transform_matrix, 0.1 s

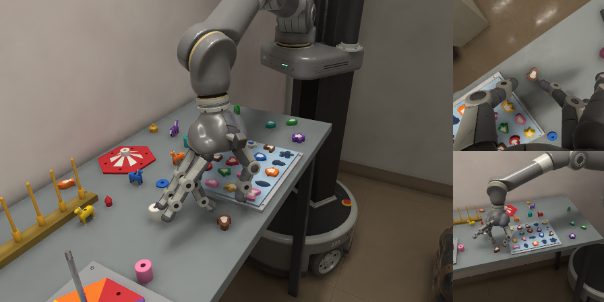R 649 544 858, 1 21 -98, 100 -7 -1, 41, tips 0 -33 176, 30 125 157, 0 31 178, -30 122 160. Base. Camera 910 1042 1278, -41 -77 -49, -88 48 -2
matrix: 0.070 0.998 0.009 0.649 0.974 -0.070 0.215 0.544 0.215 -0.006 -0.977 0.858; gripper: 0.041; thumb: 0.000 -0.033 0.176; index: 0.030 0.125 0.157; middle: 0.000 0.031 0.178; ring: -0.030 0.122 0.160
base: 0.000 0.000 0.000

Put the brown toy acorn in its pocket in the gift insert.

matrix: 0.053 0.999 0.009 0.657 0.969 -0.054 0.241 0.553 0.241 -0.004 -0.970 0.851; ring: -0.030 0.126 0.155
